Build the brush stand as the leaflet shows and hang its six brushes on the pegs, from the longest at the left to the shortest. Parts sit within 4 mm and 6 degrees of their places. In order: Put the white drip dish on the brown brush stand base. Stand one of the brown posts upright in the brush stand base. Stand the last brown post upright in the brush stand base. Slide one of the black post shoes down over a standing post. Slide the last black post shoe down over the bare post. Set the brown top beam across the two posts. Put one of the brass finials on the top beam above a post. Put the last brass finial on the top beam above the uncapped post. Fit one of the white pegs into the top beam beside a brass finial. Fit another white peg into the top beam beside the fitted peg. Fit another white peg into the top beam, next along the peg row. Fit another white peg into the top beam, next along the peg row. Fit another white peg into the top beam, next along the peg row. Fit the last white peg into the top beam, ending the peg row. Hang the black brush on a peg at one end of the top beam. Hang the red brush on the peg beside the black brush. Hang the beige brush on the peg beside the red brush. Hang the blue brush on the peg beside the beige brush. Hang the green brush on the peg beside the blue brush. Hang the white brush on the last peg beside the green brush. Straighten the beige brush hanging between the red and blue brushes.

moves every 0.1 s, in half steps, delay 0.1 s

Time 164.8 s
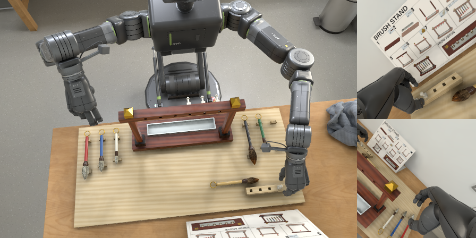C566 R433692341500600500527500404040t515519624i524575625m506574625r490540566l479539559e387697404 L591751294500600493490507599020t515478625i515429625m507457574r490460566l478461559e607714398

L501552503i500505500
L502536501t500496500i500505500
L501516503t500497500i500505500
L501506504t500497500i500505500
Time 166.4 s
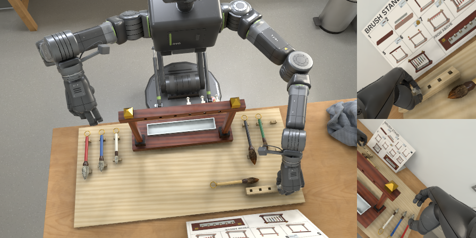C566 R433692341500600500527500404040t515519624i524575625m506574625r490540566l479539559e387698404 L591761294501600493490507599001t515466624i516443625m507457570r490460562l479461556e608719398

L501492503m500500497r500499497l500500498
L501482503
L501472503m500500497r500499497l500500498
L499460504500502500500
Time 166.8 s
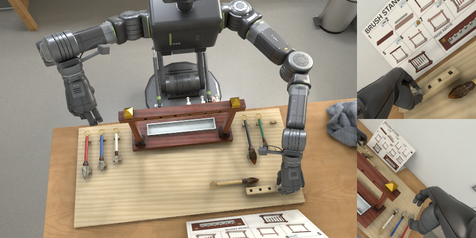C566 R433693341500600500527500404040t515519624i524575625m506574625r490540566l479539559e387698404 L591760294501600493490507599001t515466624i516443625m507457567r490459559l479460553e608718398

L497452503503504499500
L490438505504512493500m500499498r500499499l500499499
L479424508508522490500e473456485
L463406515511534485500
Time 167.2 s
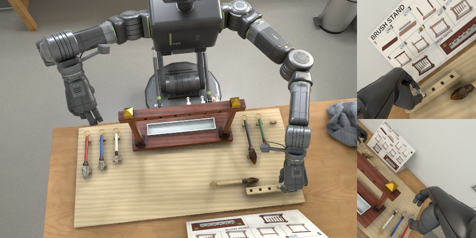C566 R433692341500600500527500404040t515519624i524575625m506574625r490540566l479539559e387697404 L591751295502600495493505600001t515466624i516443625m507456564r490459557l479460552e607715398

L454396523515542480500m500499499r499499499l500499499
L441392531515550475500
L437398538513554475500
L430404546513558475500
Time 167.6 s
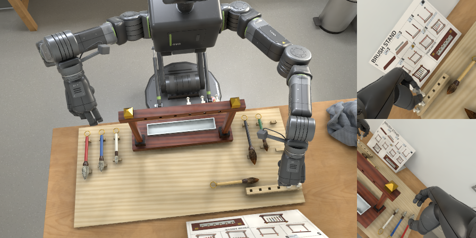C566 R433692341500600500527500404040t515519624i524575625m506574625r490540566l479539559e387698404 L583733298514599501519496598002t515466624i516443625m507455563r490458556l478459551e599704395

L428410552511558474500
L424414557509560473500e465450503
L424422559504560474500e473452506
L420428564503562473500
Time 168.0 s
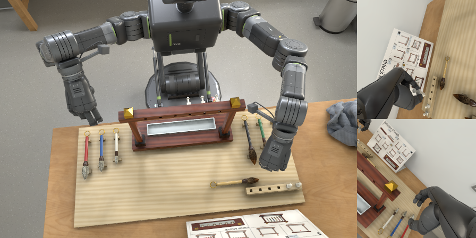C566 R433693341500600500527500404040t515519624i524575625m506574625r490540566l479539559e387698404 L569715307531595498554484583002t515466624i516443625m507455563r490458556l478458551e593694394

L418430568501562473500
L417438572499562472500
L415442571497562472500
L417448572493560470500
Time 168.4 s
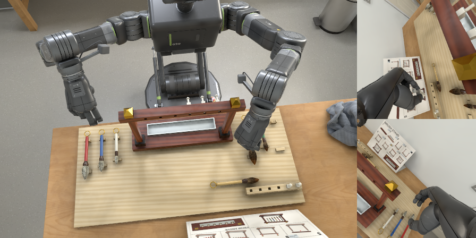C566 R433692341500600500527500404040t515519624i524575625m506574625r490540566l479539559e387698404 L554702319545588482579471555002t515466624i516443625m507455563r490458556l478458551e589686396

L417454573491560470500e481464513
L416458575489560469500
L418464576487558468500
L418472574486558466500
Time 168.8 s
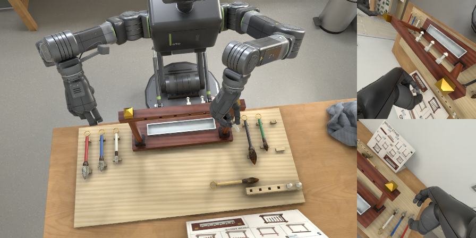C566 R433692341500600500527500404040t515519624i524575625m506574625r490540566l479539559e387697404 L537692332550576457587456522002t515466624i516443625m507455563r490458556l478458551e586679399

L417478572483558463500
L419484572482556460500
L420492570480556460500
L423500567479554455500e461472510
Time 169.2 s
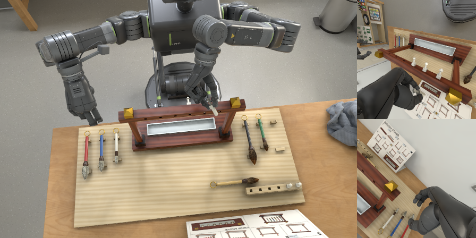C566 R433693341500600500527500404040t515519624i524575625m506574625r490540566l479539559e387698404 L520687345545557431577436496002t515466624i516443625m507455563r490458556l478458551e580674400

L427510562480552453500
L431524555479548449500
L438536547478546446500
L446548535478542444500
